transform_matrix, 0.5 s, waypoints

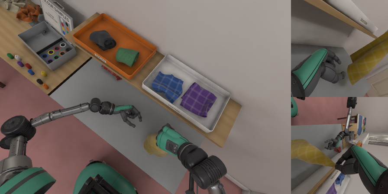R 498 -60 410, 64 7 -77, -36 91 -21, 0, tips 15 40 125, 17 50 125, 6 45 63, -10 43 56, -22 42 51. L 508 84 193, -18 -89 -41, -98 19 1, 16, tips 15 -25 124, 15 -69 125, 6 -43 74, -10 -40 66, -22 -39 60. Base. Camera 322 3 978, 38 15 -91, 58 -81 11
right matrix: -0.681 -0.360 0.637 0.498 -0.412 0.908 0.073 -0.060 -0.605 -0.213 -0.767 0.410; gripper: 0.000; thumb: 0.015 0.040 0.125; index: 0.017 0.050 0.125; middle: 0.006 0.045 0.063; ring: -0.010 0.043 0.056; little: -0.022 0.042 0.051
left matrix: -0.073 -0.982 -0.176 0.508 -0.405 0.191 -0.894 0.084 0.911 0.006 -0.412 0.193; gripper: 0.016; thumb: 0.015 -0.025 0.124; index: 0.015 -0.069 0.125; middle: 0.006 -0.043 0.074; ring: -0.010 -0.040 0.066; little: -0.022 -0.039 0.060
base: 0.000 0.000 0.000

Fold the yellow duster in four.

right matrix: -0.502 -0.631 0.591 0.498 -0.623 0.738 0.260 -0.059 -0.600 -0.238 -0.764 0.410; thumb: 0.019 0.072 0.110; index: 0.023 0.021 0.110; middle: 0.006 0.044 0.063; ring: -0.011 0.042 0.057
left matrix: -0.087 -0.974 -0.208 0.510 -0.394 0.225 -0.891 0.085 0.915 0.004 -0.404 0.193; thumb: 0.015 -0.025 0.125; middle: 0.006 -0.044 0.074; little: -0.021 -0.039 0.060
base: 0.000 0.001 0.000
